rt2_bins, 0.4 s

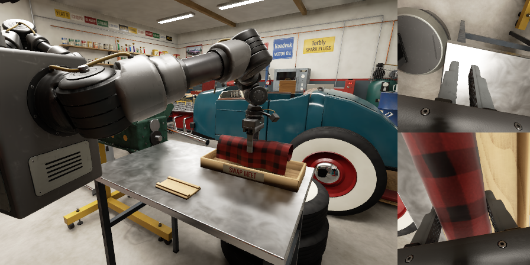R 616 -467 91, 0 0 -100, -97 22 1, 56. L 404 185 141, 0 0 -100, 97 -26 0, 16. Base. Camera -202 -553 357, 90 35 -25, 36 -93 -1

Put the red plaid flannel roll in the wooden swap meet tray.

0 108 133 98 128 128 128 147 128 128 128 128 128 128 219 128 128 128
